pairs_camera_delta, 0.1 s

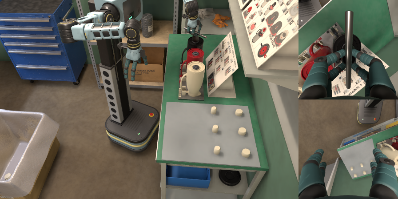R -63 -147 1242, 4 69 72, 47 -65 59, 112, tips 19 -66 131, 19 66 131, -19 66 131, -19 -66 131. L 314 -458 1746, 23 52 83, 66 -70 26, 9, tips 20 13 129, 19 -12 130, -19 -12 130, -19 14 130. Base. Camera 1284, -4 -69 -72

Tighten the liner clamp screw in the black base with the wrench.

R: position x=+0 y=+0 z=+0 rotation rx=-0.1 ry=+0.0 rz=+0.0 | L: position x=+6 y=-7 z=+3 rotation rx=-4.9 ry=-3.7 rz=+2.5 grip=-9 thumb thumb_x=-2 thumb_y=-20 thumb_z=-10 index index_x=+2 index_y=+32 index_z=-21 middle middle_x=+2 middle_y=+32 middle_z=-21 ring ring_x=+2 ring_y=-33 ring_z=-22 | base forward=+0 left=+0 turn_left=+0.0
